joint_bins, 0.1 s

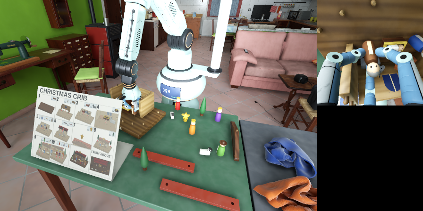R joints 5 36 120 -15 33 130, 355 -70 85, -23 -13 -96, -50 -84 23, 23, tips 0 -19 145, 17 10 146, -17 10 145. Torso joints 311. Base. Camera 899 433 559, -71 -45 -54, -54 84 0

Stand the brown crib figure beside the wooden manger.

128 129 128 128 127 128 15 128 128 128 128 128 128 128 128 128 128 128 128 128
